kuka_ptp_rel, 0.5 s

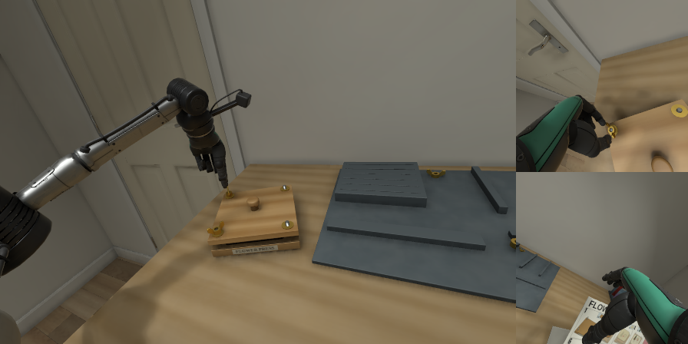R joints 132 84 -54 119 -94 91 -147, 449 -341 338, 43 0 -90, 90 0 43, 96, tips 15 -12 123, 21 106 124, 4 106 125, -13 107 122, -28 104 102. L joints 137 78 -103 94 75 -93 61, 542 476 92, -13 -16 -98, -66 -72 20, 9, tips 15 -30 124, 15 -64 126, 7 -43 74, -10 -41 66, -21 -40 60. Torso joints 115. Base. Head 39 11. Camera 215 59 335, 67 62 -42, 60 -78 -19

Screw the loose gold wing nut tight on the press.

R: PTP_REL {A1 0.58, A2 -0.49, A3 0.43, A4 -0.35, A5 0.09, A6 0.76, A7 -0.01}
L: PTP_REL {A1 2.20, A2 -5.81, A3 -6.96, A4 -3.43, A5 1.17, A6 -9.56, A7 33.86}
SET_torso({t1 -2.4})
